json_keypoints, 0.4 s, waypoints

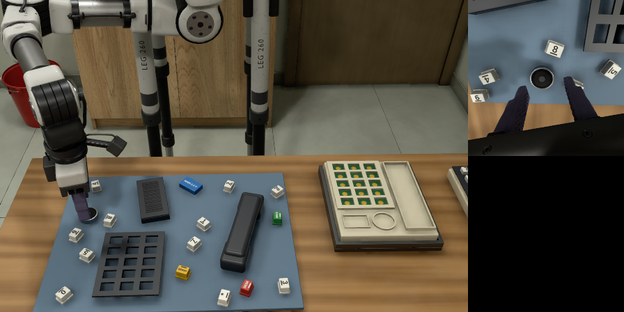R 661 -209 54, 0 0 -100, 97 26 0, 48. Base. Camera 1336 58 725, -77 2 -64, 2 100 0
{"arm": {"points": [661.4, -209.2, 173.8, 628.5, -217.6, 53.8, 693.9, -200.3, 53.8]}, "base": [0.0, 0.0, 0.000]}

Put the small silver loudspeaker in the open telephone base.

{"arm": {"points": [654.2, -207.5, 146.9, 622.5, -216.0, 26.7, 687.8, -198.5, 27.2]}, "base": [-0.2, 0.1, 0.000]}
